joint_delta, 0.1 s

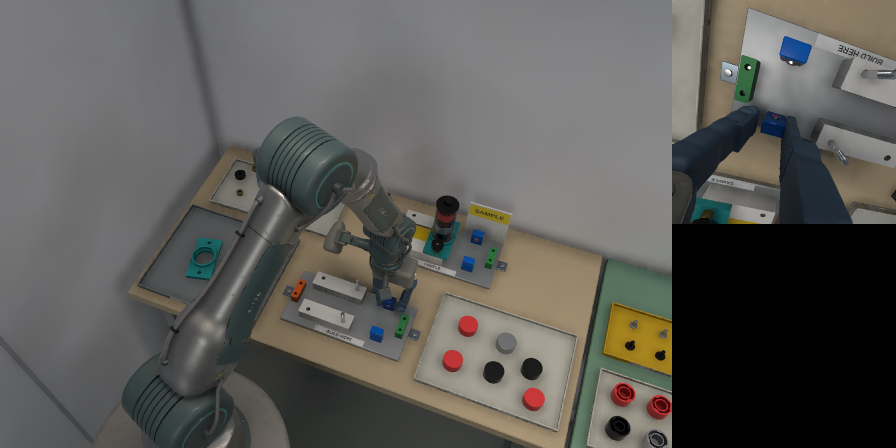R joints 10 40 115 0 25 -21, 510 -85 35, -1 0 -100, -19 98 0, 32. Torso joints 249. Base. Camera -148 -421 1261, 50 35 -79, 55 -84 -2

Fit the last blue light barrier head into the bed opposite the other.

R500496501501502499508 B500500500
